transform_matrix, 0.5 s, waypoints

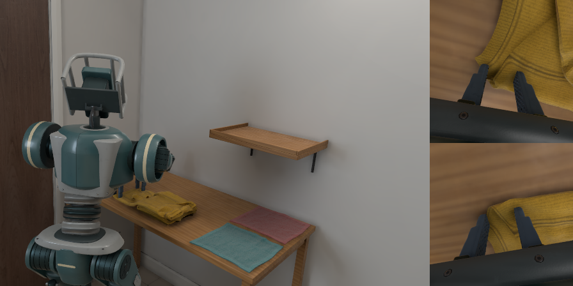R 576 6 19, -1 2 -100, -50 -87 -1, 37. L 455 85 17, 0 1 -100, -50 -86 -1, 37. Base. Camera -1170 -588 754, 96 12 -24, 14 -99 8
right matrix: 0.866 -0.500 -0.009 0.576 -0.499 -0.866 0.019 0.006 -0.018 -0.012 -1.000 0.019; gripper: 0.037
left matrix: 0.864 -0.503 -0.004 0.455 -0.503 -0.864 0.008 0.085 -0.008 -0.005 -1.000 0.017; gripper: 0.037
base: 0.000 0.000 0.000

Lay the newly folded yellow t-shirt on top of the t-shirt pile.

right matrix: 0.866 -0.499 -0.010 0.576 -0.499 -0.866 0.019 0.006 -0.018 -0.012 -1.000 0.012
left matrix: 0.865 -0.503 -0.004 0.455 -0.503 -0.864 0.009 0.085 -0.008 -0.006 -1.000 0.013
